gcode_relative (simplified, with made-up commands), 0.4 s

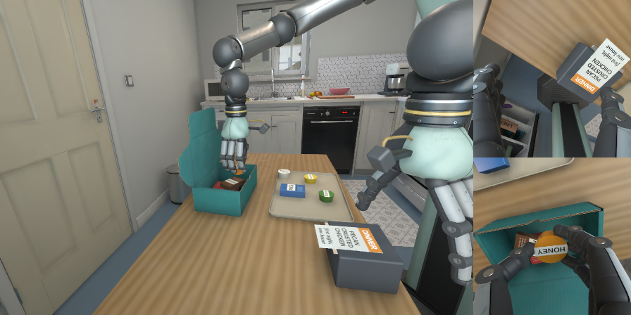R 561 -259 124, 0 -1 -100, 68 73 -1, 40, tips 0 -31 145, 23 11 147, 0 27 146, -23 18 146. L 456 163 158, 0 0 -100, 0 -100 0, 126, tips 0 76 145, 23 -74 147, 0 -74 147, -23 -74 147. Base. Camera 762 340 359, -30 -90 -32, -94 33 -4

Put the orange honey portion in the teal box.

T1 G91 G1 X7.3 Y-6.1 Z-62.8 A-0.1 B-0.4 C-7.3 S25.5
